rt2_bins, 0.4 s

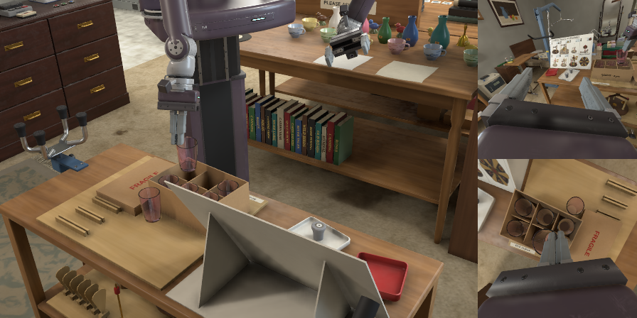R 431 -275 197, 30 -23 -93, -47 -88 6, 5. L 349 252 303, 83 -56 -7, -54 -76 -37, 94. Base. Camera 1592 -537 796, -82 30 -49, 37 93 -5

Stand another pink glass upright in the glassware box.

0 144 155 125 126 111 115 247 128 128 128 128 128 128 0 128 128 128
